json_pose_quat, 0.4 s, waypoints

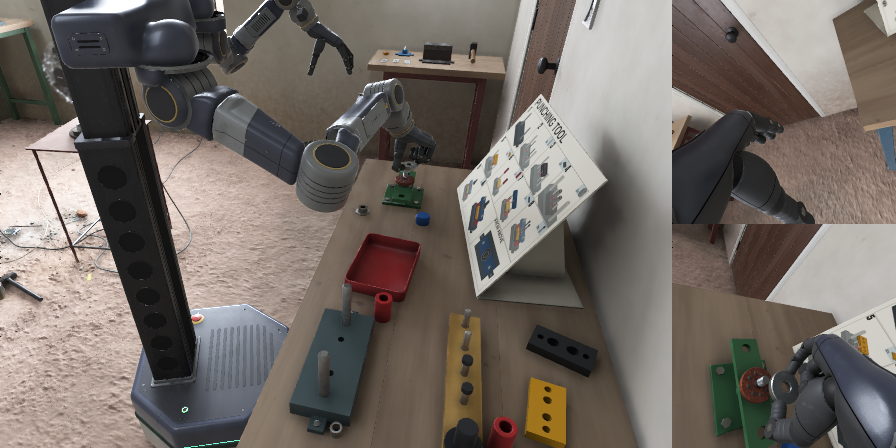R 567 -58 912, 0 0 -100, 89 45 0, 20, tips 17 23 106, 17 70 108, 6 45 63, -10 43 56, -22 42 51. L 426 338 1052, 0 0 -100, -100 0 0, 96, tips 15 12 123, 21 -106 124, 4 -106 125, -13 -107 122, -28 -104 102. Base. Camera 227 -1031 1425, 13 82 -55, 99 -15 0
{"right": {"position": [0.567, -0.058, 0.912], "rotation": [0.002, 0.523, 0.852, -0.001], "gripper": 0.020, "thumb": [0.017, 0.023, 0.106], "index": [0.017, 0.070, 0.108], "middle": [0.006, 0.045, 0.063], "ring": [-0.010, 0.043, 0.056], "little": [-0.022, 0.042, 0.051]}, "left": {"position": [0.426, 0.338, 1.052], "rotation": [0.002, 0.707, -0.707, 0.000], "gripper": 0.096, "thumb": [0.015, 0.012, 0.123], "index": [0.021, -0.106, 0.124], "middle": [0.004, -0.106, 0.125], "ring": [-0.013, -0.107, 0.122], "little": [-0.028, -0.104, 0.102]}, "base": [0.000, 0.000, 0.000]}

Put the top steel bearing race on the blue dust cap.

{"right": {"position": [0.575, -0.143, 0.895], "rotation": [0.001, 0.523, 0.852, -0.001], "gripper": 0.005, "thumb": [0.018, 0.035, 0.103], "index": [0.019, 0.058, 0.103], "little": [-0.022, 0.041, 0.052]}, "left": {"position": [0.425, 0.337, 1.052]}}
